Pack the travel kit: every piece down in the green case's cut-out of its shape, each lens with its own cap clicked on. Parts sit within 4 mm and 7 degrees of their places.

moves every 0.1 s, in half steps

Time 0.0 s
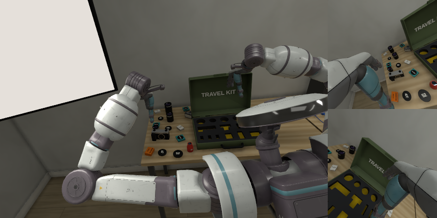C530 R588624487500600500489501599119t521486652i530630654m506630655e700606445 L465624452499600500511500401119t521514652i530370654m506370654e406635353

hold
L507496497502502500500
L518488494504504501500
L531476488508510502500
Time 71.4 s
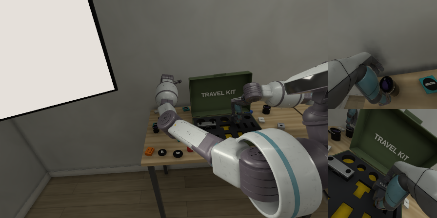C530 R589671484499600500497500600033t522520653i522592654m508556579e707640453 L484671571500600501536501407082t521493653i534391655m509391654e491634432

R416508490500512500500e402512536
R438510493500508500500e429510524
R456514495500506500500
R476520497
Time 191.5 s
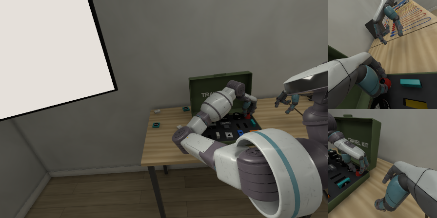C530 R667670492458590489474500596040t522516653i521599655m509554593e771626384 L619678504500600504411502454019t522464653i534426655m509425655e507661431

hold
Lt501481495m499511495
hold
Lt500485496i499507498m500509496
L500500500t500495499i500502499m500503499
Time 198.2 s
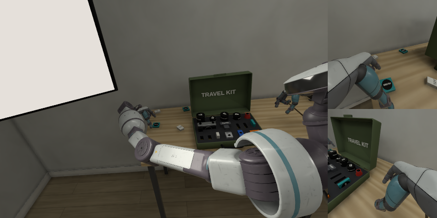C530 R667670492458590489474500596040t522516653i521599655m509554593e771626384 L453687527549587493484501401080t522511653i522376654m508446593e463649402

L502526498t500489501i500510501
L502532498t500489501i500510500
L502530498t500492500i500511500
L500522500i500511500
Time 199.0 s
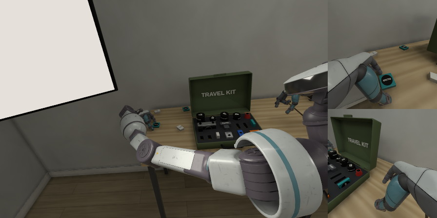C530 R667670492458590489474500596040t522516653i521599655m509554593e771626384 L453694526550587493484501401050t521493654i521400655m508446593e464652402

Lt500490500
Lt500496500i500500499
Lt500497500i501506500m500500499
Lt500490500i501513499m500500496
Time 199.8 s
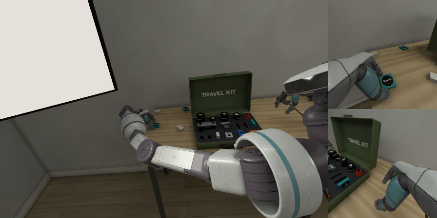C530 R667670492458590489474500596040t522516653i521599655m509554593e771626384 L453694526549587493484501401035t522480654i522404655m508446592e464652402

L500502500t500489498i502516498m500500497
Lt501481497i503524496m500500496
L500502500t501482497
Lt501480497i502519496m500500496
Lm500500496
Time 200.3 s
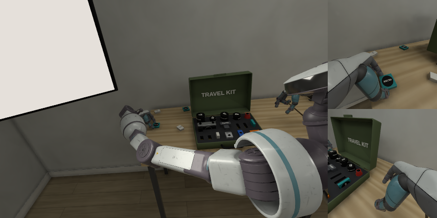C530 R667670492458590489474500596040t522516653i521599655m509554593e771626384 L453694526549587493484501401029t522478653i522412654m508446588e464652402

hold
Lt501481497m500500496
hold
Lm500500496
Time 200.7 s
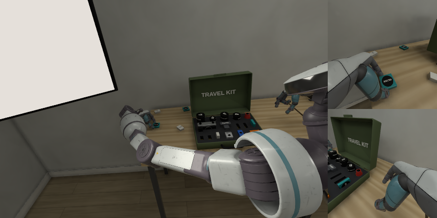C530 R667670492458590489474500596040t522516653i521599655m509554593e771626384 L453694526549587493484501401029t522478653i522412654m508446583e464652402

hold
Lm500499497
L500502502500500500500
hold
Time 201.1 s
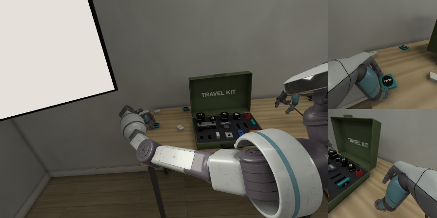C530 R667670492458590489474500596040t522516653i521599655m509554593e771626384 L453694526549587493484501401030t522478653i522412654m508445580e464652403

hold
L500494500
L500482500
L500458500
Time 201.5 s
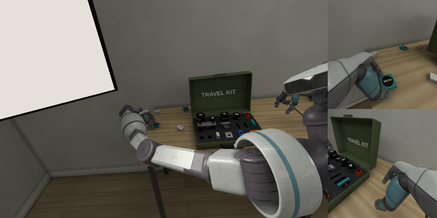C530 R667670492458590489474500596040t522516653i521599655m509554593e771626384 L453692527549587493484501401030t522478653i522412655m508445579e464651403

L502438498
L505416497500500502500
L512404492501500504500
L531396480502500511500e462474457
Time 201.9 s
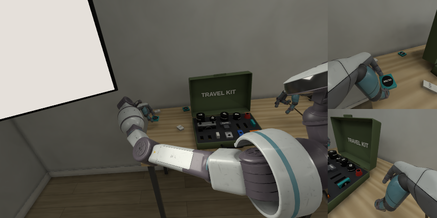C530 R667670492458590489474500596040t522516653i521599655m509554593e771626384 L454675526548588493484501401030t521478653i522412655m508445579e460646400

L555404465502498517500
L576422451503498523500
L590448442505498526500
L601470438504498529500
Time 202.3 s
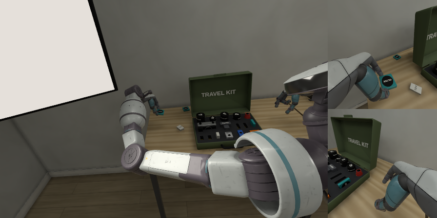C530 R667670492457590489474500596040t522516653i521599655m509554593e771626384 L469659516532595497486501401030t521478653i522412655m508445579e450644385

L609486434503500531500
L613496431503500533500
L613498431503498533500
L615500433503498533500e493488492
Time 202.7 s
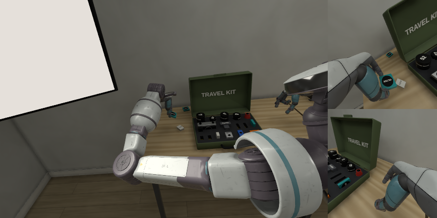C530 R667670492457590489474500596040t522516653i521599655m509554593e771626384 L492657501506600500488501401030t521478653i522412655m508445579e445642375

L618502438503500535500
L621502444503500535500
L625502453503498535500
L627502462500498537500
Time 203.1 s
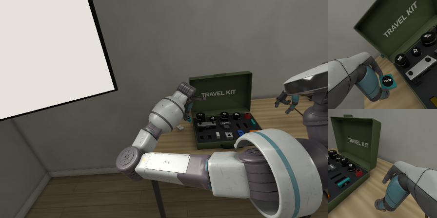C530 R667670492458590489474500596040t522516653i521599655m509554593e771626384 L517658488479598504489502401030t521478653i522412655m508445579e449643383

L630502469500498539500e572504620
L634502478500498539500e588500632
L634502486502498537500e606500636
L612502494501498531500e598494613
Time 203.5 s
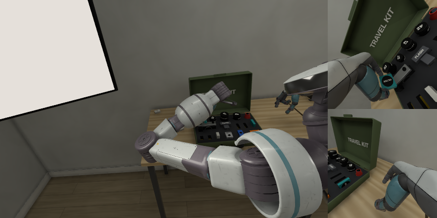C530 R667670492458590489474500596040t522516653i521599655m509554593e771626384 L543658482453588506491502400030t521478653i522412655m508445579e467644409

L582500497499498522500e570456585
L566500500498498518500e546408569
L560500499501500516500e548380564
L566502500501500516500e558372562
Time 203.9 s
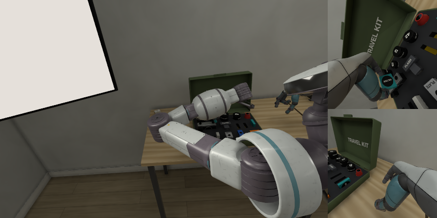C530 R667670492458590489474500596040t522516653i521599655m509554593e771626384 L559658482439579506492501400030t522478653i522412655m508445579e479627426

L571502501500498518500e578372564
Re500492500 L576502500500498520500e597372562
L580504499500498520500e615382556
Re500494500 L588506501500498520500e636388550
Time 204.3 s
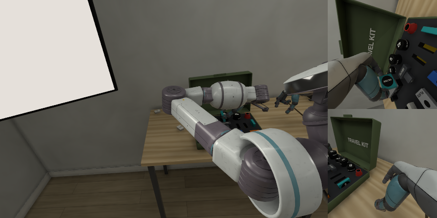C530 R667670492458590489474500596040t522516653i521599655m509554593e771625384 L575658482427569505494501400030t522478653i522412655m508445579e501599439

L594514500501498523500e658406545
L594520500501500525500e658428534
L588532499501500523500e650454525
L566542498501498516500e626478515
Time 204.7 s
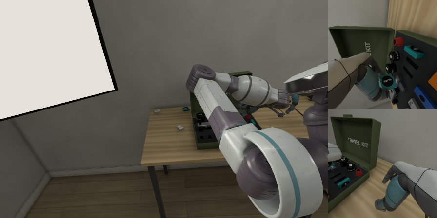C530 R667670492458590489474500596040t522516653i521599655m509554593e771625384 L594663482416554504495500400030t522478653i522412655m508445579e535583447

L539548498500500508500e582494508
L516544499500500502500
L504532501500500500500
L498522500
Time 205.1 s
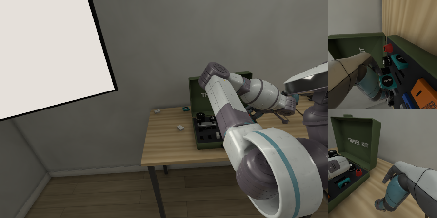C530 R667670492458590489474500596040t522516653i521599655m509554593e771625384 L599672482413549503496500400030t522478653i522412655m508445579e548585448

L500512500
hold
hold
L500500500
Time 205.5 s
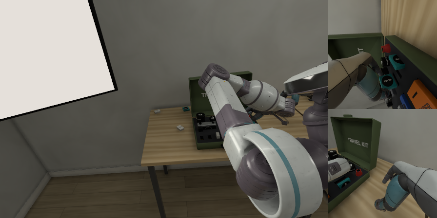C530 R667670492458590489474500596040t522516653i521599655m509554593e771625384 L599673482413550504496500400030t522478653i522412655m508445579e548586449

hold
hold
L500502502498500500500
L499506504497500497500
L499506506e500492498
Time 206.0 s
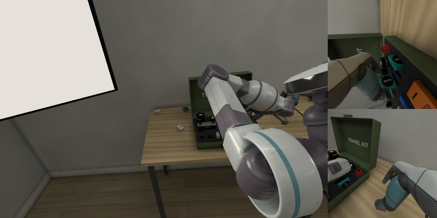C530 R667670492458590489474500596040t522516653i521599655m509554593e771625384 L599674482414551503496499400030t522478653i522412655m508445579e547587449

L499506506498500498500e505484497
L500506502e509490498
L500512500e506506501
L500520500e497524505
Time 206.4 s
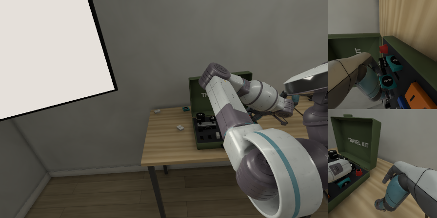C530 R667670492458590489474500596040t522516653i521599655m509554593e771625384 L599676483414551503496498400030t522478653i522412655m508445579e548585449

L500524502e492530507
L500528500
L500528498
L500518498t502480497m500499499e499522504
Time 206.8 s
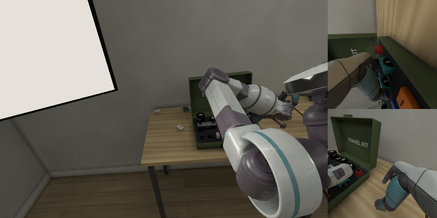C530 R667670492458590489474500596040t522516653i521599655m509554593e771625384 L599682483414551503496498400030t522478653i522412655m508445579e548591450

L500510500e491524504
Le489516502
hold
hold
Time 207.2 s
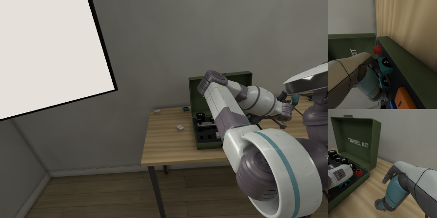C530 R667670492458590489474500596040t522516653i521599655m509554593e771625384 L599682483414551503496498400030t521478653i522412655m508444578e546594450

hold
L500500498t502485498i502514498
Lt501495499i501505499
L500500498t500501500i500500499
Li500500499
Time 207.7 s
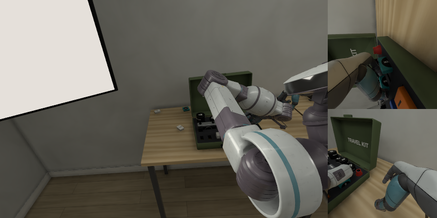C530 R667670492458590489474500596040t522516653i521599655m509554593e771625384 L599682482414551503496498400032t521479653i522410655m508444578e547594450

Lt500501500i500499500
Lt500501500
Lt500503500i500498500
L500496500t500506500i499492500m500501504
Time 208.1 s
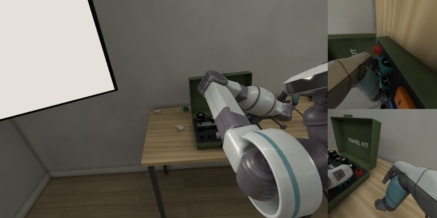C530 R667670492458590489474500596040t522516653i521599655m509554593e771625384 L599682482414551503496498400034t521481653i522409654m508444578e547594450

L500482500t500504500m500502509e507472495
L498468500t500501500m500502509e504458493
L498460500t500498500i500499500m500501509e506446489
L494460501498500498500m500500506e494450489
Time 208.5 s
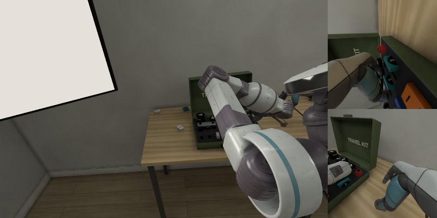C530 R667670492458590489474500596040t522516653i521599655m509554593e771625384 L599677482414551503495498400040t521484653i521401654m508446588e548587449

L483452502499500494500
L467448503500498490500m500499502
L442450504499498484500
L421458503499496477500m500500501
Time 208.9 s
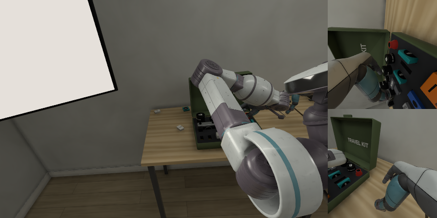C530 R667670492457590489474500596040t522516653i521599655m509554593e771625384 L592666483419558503496498400039t521483653i521402654m508445592e535578445

L403468503498496471500e347494459
L390478505499496467500
L384486505499496467500
L382492507501496467500e340514418
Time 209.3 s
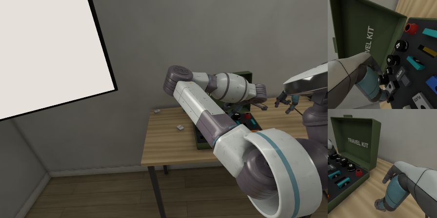C530 R667670492457590489474499596040t522516653i521599655m509554593e771625384 L570662484434575500498498400039t521483653i521402654m508446593e500579434

L384496505501496466500e349518406
L384496505501494466500e355526395
L384498505499494465500e365536387
L382498513500496463500e373542376
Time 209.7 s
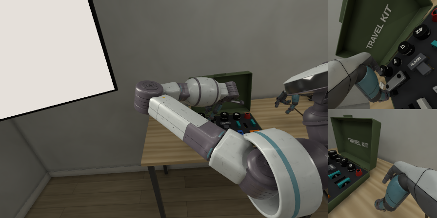C530 R667670492457590489474500596040t522516653i521599655m509554593e771625384 L546661485456590498501499400039t521483653i521402654m508446593e468584411

L380496523503496460500e390548374
L384498544504494454500e413548385
L393498569503494449500e436548408
L412498593505494450500e466540450
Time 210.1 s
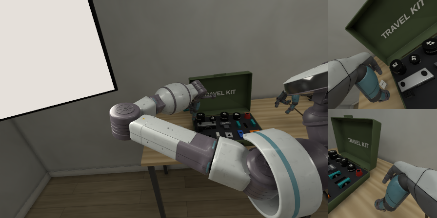C530 R667670492457590489474499596040t522516653i521599655m509554593e771625384 L522661494488599498504499400039t521483653i521402654m508446593e448594387

L433502612505494450500e488538489
L457502624506494452500e507532522
L476502628507494457500e524530548
L488506628507496460500e533538565
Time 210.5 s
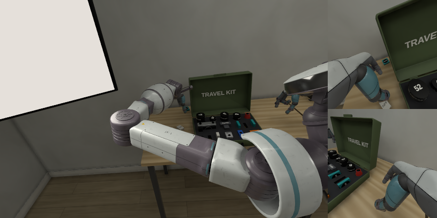C530 R667670492458590489474500596040t522516653i521599655m509554593e771625384 L513661520523597501508499400039t521483653i521402654m508446593e449601391

L492500631507496460500e542542572
L494508630507494460500e549552576
L497516628509494461500e559562585
L497530624508494463500e570574585
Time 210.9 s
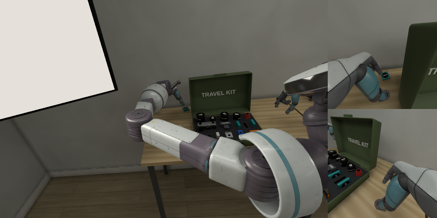C530 R667670492458590489474500596040t522516653i521599655m509554593e771625384 L512662548551586505510500401039t521483653i521402654m508446593e460612407

L497544616508494465500e581582587
L502568595506496471500
L506586569505496479500
L508592541503496488500
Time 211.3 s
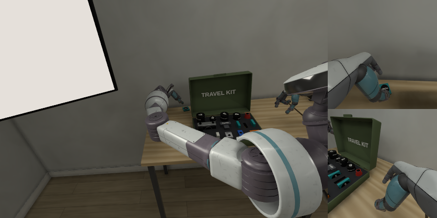C530 R667670492458590489474500596040t522516653i521599655m509554593e771625384 L511674568568573509513500401039t521483653i521402654m508446593e478630424

L509580516
L509560504502500498500
L508540500
L506522501
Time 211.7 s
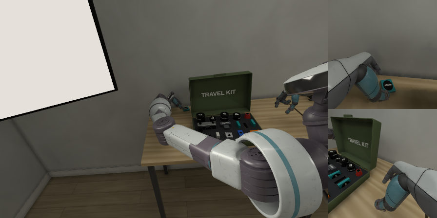C530 R667670492458590489474500596040t522516653i521599655m509554593e771625384 L512687571570571510514501401039t521483653i521402654m508446593e484639426

L502512500
hold
hold
L502500500
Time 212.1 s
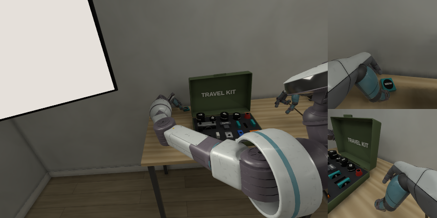C530 R667670492458590489474500596040t522516653i521599655m509554593e771625384 L512689571570571511514501401039t521483653i521402654m508446593e484639426

L504506501t500499500
L506512501498500500500
L510520500
L514524501e507506504
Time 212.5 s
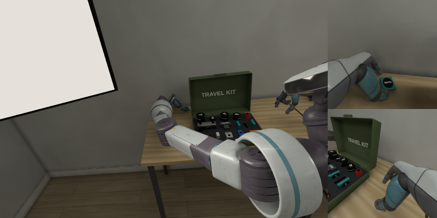C530 R667670492458590489474500596040t522516653i521599655m509554593e771625384 L513692571570571510514500401038t521482653i521402654m508446593e485641427

L514522501e507504506
L510516502
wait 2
L500502500
hold
